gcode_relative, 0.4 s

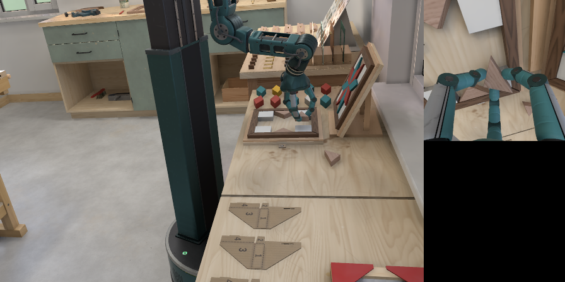R 317 59 66, 15 0 -99, 93 -35 14, 29, tips 0 -23 152, 19 11 152, -19 11 152. Base. Camera 845 -1175 635, -54 73 -43, 83 55 -11

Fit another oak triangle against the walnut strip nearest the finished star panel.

G91 G1 X-15.8 Y25.6 Z-8.9 A-1.3 B7.5 C-14.1 S14.2
